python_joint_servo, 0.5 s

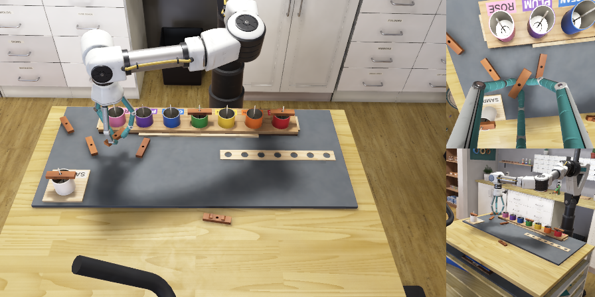R joints 62 60 113 86 -76 -90 -129, -159 -712 958, 0 0 -100, 94 -34 0, 23, tips 0 -18 200, 15 11 199, -15 11 199. Torso joints 458. Base. Camera 334 -1473 1818, -15 67 -72, 97 26 3
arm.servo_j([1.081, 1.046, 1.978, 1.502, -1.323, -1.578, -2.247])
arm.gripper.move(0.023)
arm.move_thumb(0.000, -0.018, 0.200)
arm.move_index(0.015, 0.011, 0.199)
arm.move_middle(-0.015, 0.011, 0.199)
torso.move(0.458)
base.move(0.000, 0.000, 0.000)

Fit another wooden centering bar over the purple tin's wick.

arm.servo_j([1.151, 0.987, 1.846, 1.730, -1.350, -1.689, -2.002])
arm.gripper.move(0.009)
arm.move_thumb(0.000, -0.010, 0.198)
arm.move_index(0.008, 0.005, 0.197)
arm.move_middle(-0.009, 0.005, 0.197)
